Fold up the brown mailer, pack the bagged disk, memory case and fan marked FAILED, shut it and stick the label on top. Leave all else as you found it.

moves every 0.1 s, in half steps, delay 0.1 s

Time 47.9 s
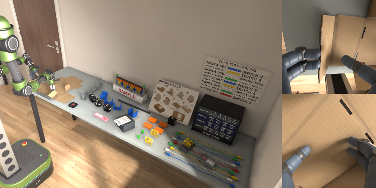C533 R306783685506600501535499406073t500454646i512544647m488544647e293719584 L252773715512599493585486449035t500530630i512478626m488478626e202718647

Li500496506m500495506
Li500495506m500495506
Li500496505m500496505
Rt500499500
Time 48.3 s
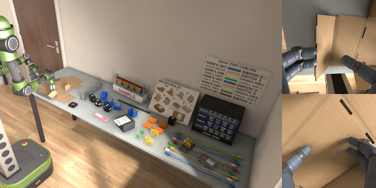C533 R306783685506600501535499406073t500454646i512544647m488544647e293719584 L252773716512599493585486449045t500530630i512468632m488468632e202718647

Lm500502502
Li500506500m500505501
Li500508499m500508500
Li500510498m500510499
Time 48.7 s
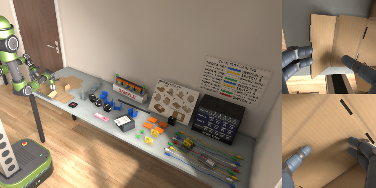C533 R306783685506600501535499406073t500455646i512544647m488545647e293719584 L252774716512599493585486449050t500530630i512464634m488464634e202718647

L493514502495502494500t500498499i500504500m500504500
Rm500494501 L464520520493502489500t500495498i500505500m500505500
L447540529489500482500
L446564531488500479500i500504499m500504499
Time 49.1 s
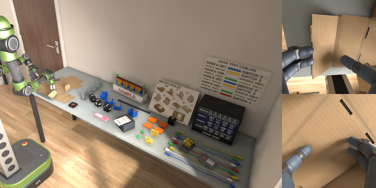C533 R306783685506600501535499406073t500454645i512544647m488544647e293719584 L250775717514599491584483449044t500527628i512466634m488467634e202718648

Rm500495501 L464570522489500482500t500498500i500503498m500503498
L487560507t500502501i500501497m500501497
L508538496496500492500t500500502i500502498m500502498
L521516488497500495500i500503499m500503499
